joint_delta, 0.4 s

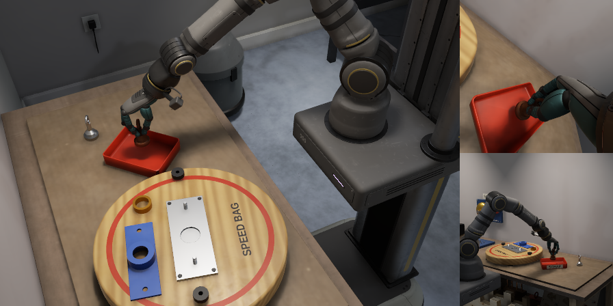R joints 44 28 26 103 -34 17 26, 543 -174 955, 1 0 -100, 94 -34 0, 3, tips 13 30 104, 18 45 105, 4 47 105. Torso joints 567. Base. Camera 706 725 1752, -28 -65 -70, -91 42 -2

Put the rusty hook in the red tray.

R442532431507466449544497t501508498i499495498m500496498 B500500500
